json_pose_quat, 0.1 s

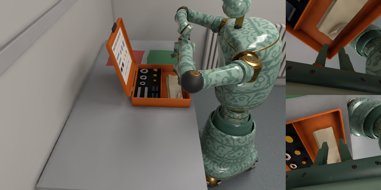R 376 -102 137, 1 0 -100, -100 -2 -1, 28. L 377 120 131, 0 1 -100, -86 -51 0, 28. Base. Camera 473 1160 861, 10 -78 -62, -99 -10 -2
{"right": {"position": [0.376, -0.102, 0.137], "rotation": [0.005, -0.715, 0.699, -0.003], "gripper": 0.028}, "left": {"position": [0.377, 0.120, 0.131], "rotation": [0.003, -0.868, 0.497, 0.000], "gripper": 0.028}, "base": [0.000, 0.000, 0.000]}

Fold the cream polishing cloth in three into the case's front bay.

{"right": {"position": [0.374, -0.102, 0.136]}, "left": {"position": [0.376, 0.120, 0.131], "rotation": [0.003, -0.824, 0.567, 0.000]}}
